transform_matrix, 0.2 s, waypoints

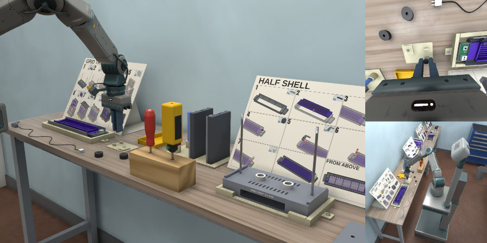R 507 -219 67, 0 0 -100, -4 100 0, 13. Base. Camera -267 -1297 442, 69 67 -26, 70 -72 -1
matrix: -0.999 -0.039 -0.001 0.507 -0.039 0.999 0.000 -0.219 0.001 0.000 -1.000 0.067; gripper: 0.013
base: 0.000 0.000 0.000

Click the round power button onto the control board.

matrix: -0.999 -0.042 -0.004 0.495 -0.042 0.999 0.002 -0.158 0.004 0.002 -1.000 0.072; gripper: 0.000
